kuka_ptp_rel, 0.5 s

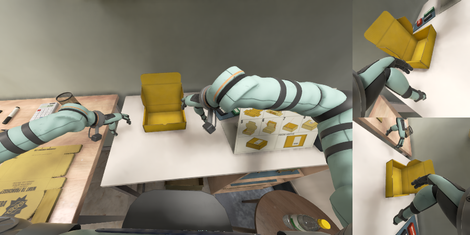R joints 77 51 -55 133 91 -102 72, 393 -54 252, 21 -18 -96, 65 76 0, 81, tips 13 -10 103, 18 89 104, 3 89 105. L joints 23 78 -28 127 78 -59 36, 411 262 122, 4 -3 -100, -84 54 -6, 63, tips 13 -1 104, 18 -77 105, 4 -77 105. Torso joints 309. Base. Head 1 47. Camera 104 4 574, 64 2 -77, 2 -100 0

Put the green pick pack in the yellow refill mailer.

R: PTP_REL {A1 0.14, A2 -0.11, A3 -0.09, A4 0.01, A5 0.04, A6 -0.12, A7 0.19}
R: GRIP(80.2)
L: PTP_REL {A1 -0.17, A2 0.13, A3 0.10, A4 0.02, A5 0.02, A6 0.19, A7 -0.13}
L: GRIP(62.5)
SET_base({forward 3.7, left -9.9, turn_left -3.60})
